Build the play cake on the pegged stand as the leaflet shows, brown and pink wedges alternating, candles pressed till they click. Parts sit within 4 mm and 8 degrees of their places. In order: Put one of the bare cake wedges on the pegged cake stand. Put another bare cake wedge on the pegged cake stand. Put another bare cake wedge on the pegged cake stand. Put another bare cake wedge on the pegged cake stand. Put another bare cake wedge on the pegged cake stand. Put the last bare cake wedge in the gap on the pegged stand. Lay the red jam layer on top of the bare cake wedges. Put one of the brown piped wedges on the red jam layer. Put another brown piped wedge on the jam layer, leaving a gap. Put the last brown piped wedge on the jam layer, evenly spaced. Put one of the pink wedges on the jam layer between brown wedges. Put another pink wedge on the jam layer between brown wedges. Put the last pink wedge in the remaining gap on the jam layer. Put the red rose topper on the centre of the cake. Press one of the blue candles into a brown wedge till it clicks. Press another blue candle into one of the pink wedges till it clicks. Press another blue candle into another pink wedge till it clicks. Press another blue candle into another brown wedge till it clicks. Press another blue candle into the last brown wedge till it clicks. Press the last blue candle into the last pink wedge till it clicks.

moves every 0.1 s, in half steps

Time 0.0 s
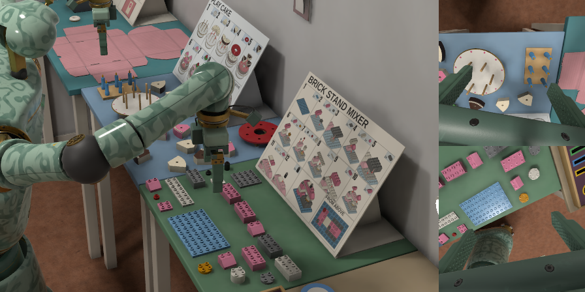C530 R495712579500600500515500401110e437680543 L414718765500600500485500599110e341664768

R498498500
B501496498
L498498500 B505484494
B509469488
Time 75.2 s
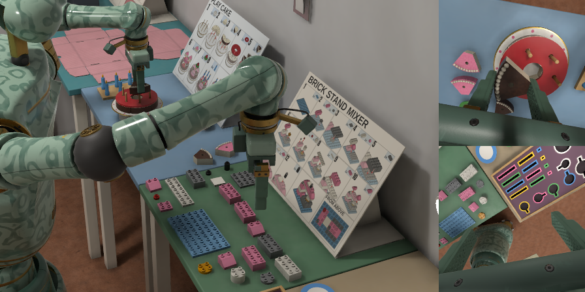C530 R516687530500600500505500400110e451655508 L442739739500600500469500595045e369690748

L500502498
L500506498
L500510500
L500510500
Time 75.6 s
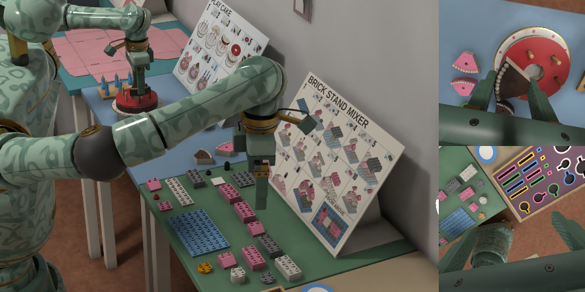C530 R516687530500600500505500400110e451655508 L442741738500600500469500595045e369690748

L498510500
L498510500
L498510498
L500510498
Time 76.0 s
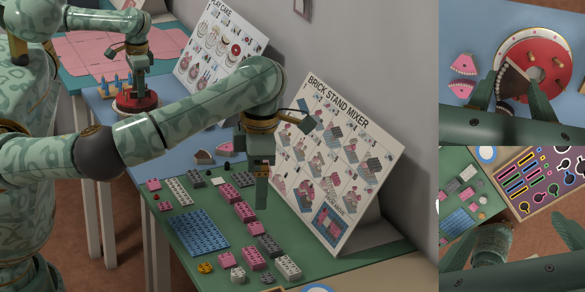C530 R516687530500600500505500400110e451655508 L442743738500600500469500595045e369690748

L500508498
L500508500
L500510500
L500510500
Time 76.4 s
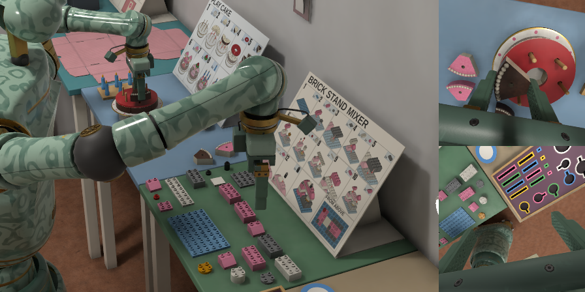C530 R516687530500600500505500400110e451655508 L442746738500600500469500595045e369690748

L500510500
L498510498
L498508498
L500508500
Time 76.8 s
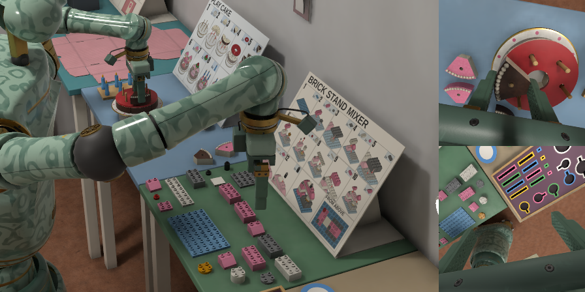C530 R516687530500600500505500400110e451655508 L442748738500600500469500595045e369690748

L500510500
L500510498498498500511
hold
L498502500500500500500
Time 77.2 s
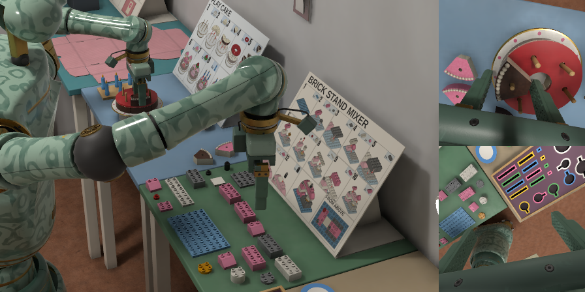C530 R516687530500600500505500400110e451655508 L442749738500600500468500595056e370690748

hold
hold
L500498500
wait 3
L500490500
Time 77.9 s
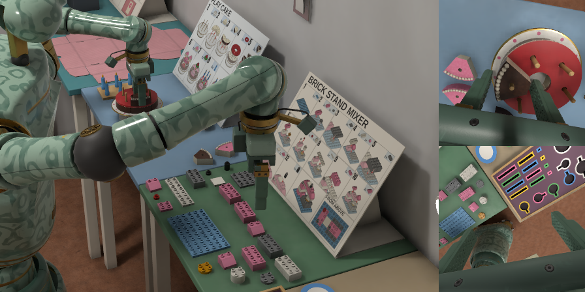C530 R516687530500600500505500400110e451655508 L442749738500600500469500595056e369690748

L500478500
L498460500
L498446498e500500500
L505454493500506500500e508500501
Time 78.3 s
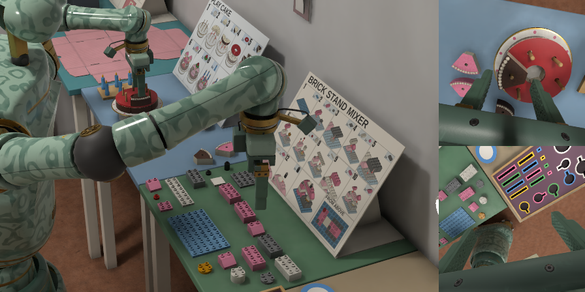C530 R516687530500600500505500400110e451655508 L442740738500600500469500595056e369689748

L514470484500512500500e521498504
L532486462500526500500
L549494440500542500500
L565498424500554500500
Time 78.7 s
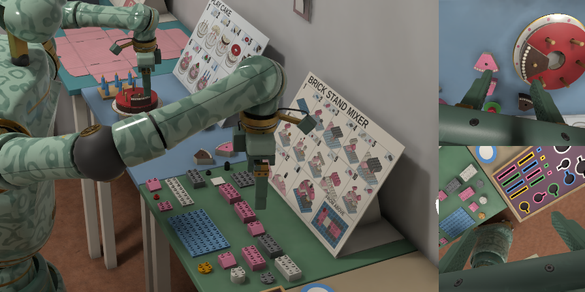C530 R516687530500600500505500400110e451655508 L448738731500600500487500599056e378688749

L572500415500560500500
L576498410500564500500
L578498408500564500500
L578506408500564498500e614476474
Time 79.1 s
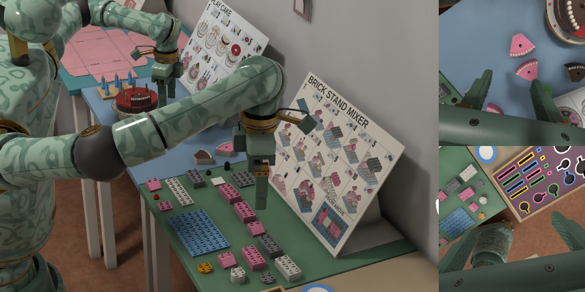C530 R516687530500600500505500400110e451655508 L466738709499600500537500593056e401683748

L578516410500564498500
L578534412500564498500
L576556412500564498500
L569566421500556498500
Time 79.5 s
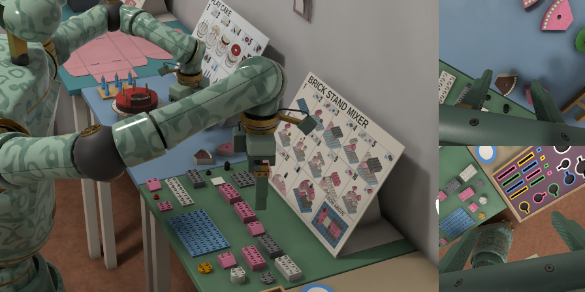C530 R516687530500600500505500400110e451655508 L482747690499600500575501566056e425682739

L557562435500546498500
L537542457500530496500
L520522480500516496500
L507508495
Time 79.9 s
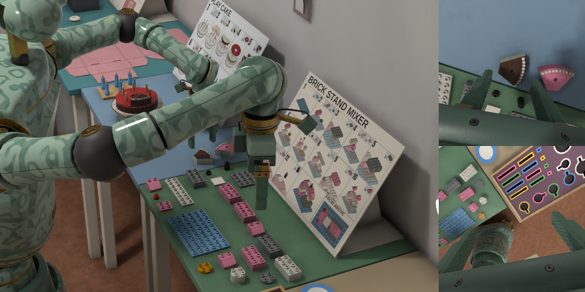C530 R516687530500600500505500400110e451655508 L489756682500600500586500551056e436687731

hold
hold
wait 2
L498508500
L498520500
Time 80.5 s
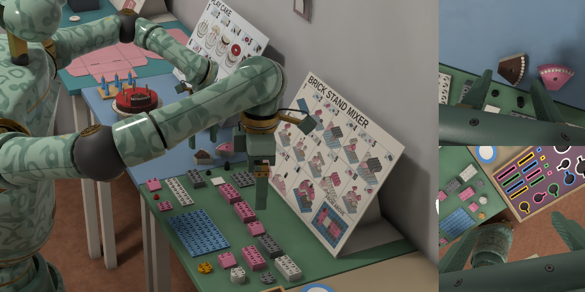C530 R516687530500600500505500400110e451655508 L489756683500600500586500551056e436688731

L498534500
L498540500
L498540500
L500534500
